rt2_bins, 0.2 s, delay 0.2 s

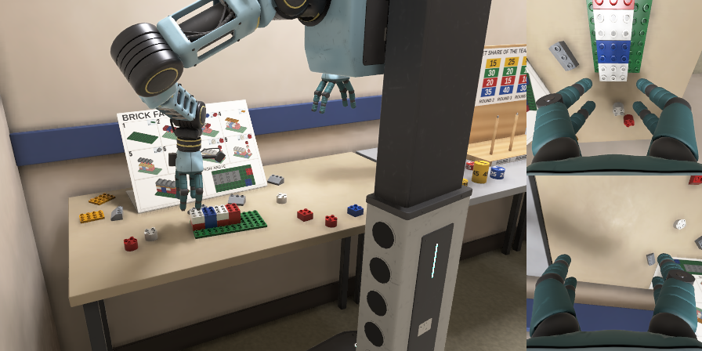R 367 -186 257, 0 0 -100, 0 100 0, 112, tips 19 -66 131, 19 66 131, -19 66 131, -19 -66 131. L 315 350 88, 2 9 -100, -96 26 0, 58, tips 19 37 131, 19 -37 131, -19 -36 131, -19 36 131. Base. Camera -605 715 510, 79 -51 -35, -55 -84 -2

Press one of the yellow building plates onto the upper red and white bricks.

0 128 128 128 128 128 128 0 128 128 128 128 128 128 128 128 128 128 128 128 128 128 128 128 128 128 76 128 139 130 128 118 130 128 117 130 128 139 130 128 128 128
